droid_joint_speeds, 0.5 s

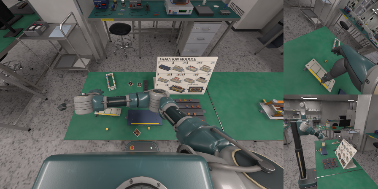R joints 52 -11 -88 94 14 -95 83, 377 285 142, 1 6 -100, 97 23 2, 96, tips 15 -12 123, 21 106 124, 4 106 125, -13 107 122, -28 104 102. Torso joints 786. Base. Head 0 60. Camera 119 0 690, 50 0 -87, 0 -100 0

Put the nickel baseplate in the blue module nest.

[0.03, -0.06, -0.05, 0.02, 0.05, -0.38, 0.38, 0.00, 0.000, 0.000, 0.000, 0.000, 0.000, 0.000, 0.000, 0.000, 0.000, 0.000, 0.000, 0.000, 0.000, 0.000, 0.000, -0.002, 0.000, 0.000, 0.000, 0.00, 0.00]
